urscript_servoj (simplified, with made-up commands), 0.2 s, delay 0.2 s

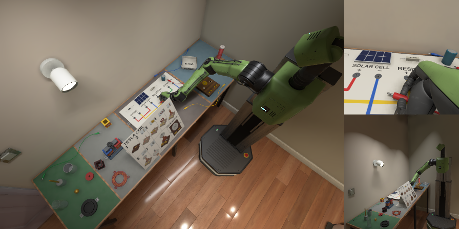R joints -26 50 84 -55 138, 299 -600 22, 42 -11 -90, -25 -97 0, 0, tips 17 35 106, 19 55 107, 7 44 65, -10 42 57. Torso joints 762. Base. Camera 734 -55 1238, -31 -30 -90, -72 70 1
servoj([-0.4610, 0.8701, 1.4659, -0.9646, 2.4019])
rq_move(255)
set_thumb([0.017, 0.035, 0.106])
set_index([0.019, 0.055, 0.107])
set_middle([0.007, 0.044, 0.065])
set_ring([-0.010, 0.042, 0.057])
set_torso([0.762])
set_base([0.000, 0.000, 0.0000])

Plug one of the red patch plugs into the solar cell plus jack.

servoj([-0.5680, 0.9740, 1.5006, -0.9052, 2.4103])
set_thumb([0.018, 0.042, 0.102])
set_index([0.020, 0.048, 0.103])
set_middle([0.007, 0.044, 0.063])
set_ring([-0.010, 0.043, 0.056])
set_base([0.000, 0.000, 0.0001])
